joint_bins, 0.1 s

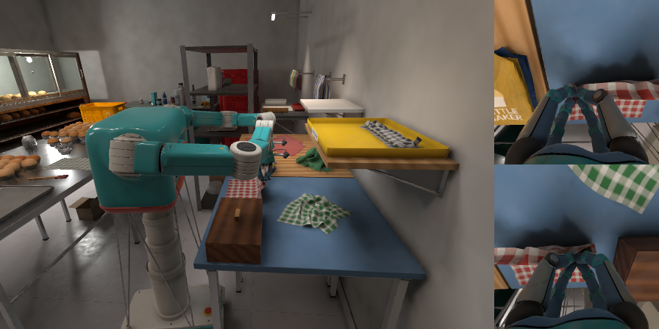R joints 85 15 -65 76 -100 96 41, 458 24 111, 0 0 -100, -82 -57 1, 4, tips 0 -8 123, 6 0 122, 0 10 123, -8 0 124. L joints 69 46 -55 95 -100 100 4, 488 195 109, 0 0 -100, 56 -83 0, 2, tips 0 7 124, 8 0 124, 0 -9 123, -8 0 124. Torso joints 406. Base. Camera 317 -936 567, 7 92 -38, 100 -8 -2

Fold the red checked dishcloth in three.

129 129 129 134 130 130 133 0 128 128 128 128 128 128 128 128 128 128 128 128 129 132 128 135 132 129 132 0 128 128 128 128 128 128 128 128 128 128 128 128 128 128 128 128
